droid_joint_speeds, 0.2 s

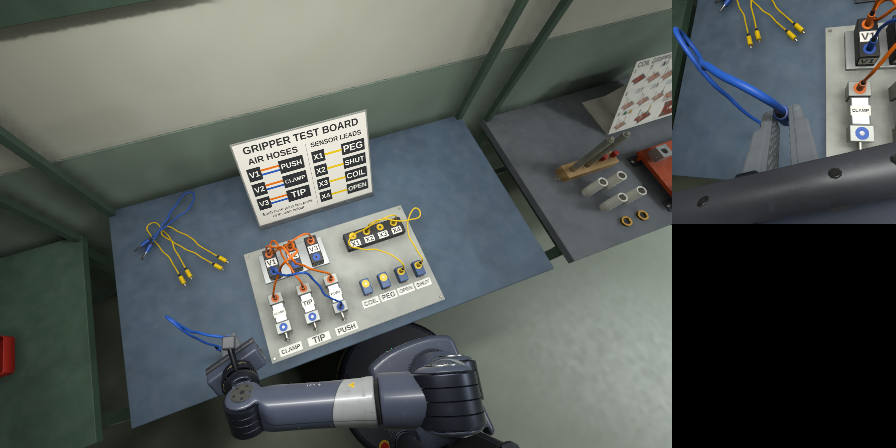R joints -74 27 72 -40 62 72, 327 490 257, 64 18 -75, 27 -96 0, 12. Torso joints 438. Base. Camera 209 301 1086, 35 -16 -92, -34 -94 3

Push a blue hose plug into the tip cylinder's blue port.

[0.11, -0.57, 1.10, -0.18, -0.47, 0.30, 1.00, 0.000, 0.000, 0.000, 0.00]
